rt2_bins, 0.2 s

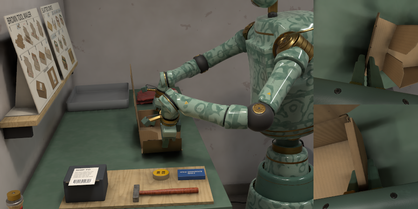R 571 -161 24, 36 1 -93, 1 -100 0, 9. L 542 220 67, 11 -46 -88, 0 -88 47, 6. Base. Camera 628 1682 641, -4 -96 -28, -100 6 -5

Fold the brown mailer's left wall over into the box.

0 128 128 128 128 128 128 255 127 128 128 127 128 128 247 128 128 128
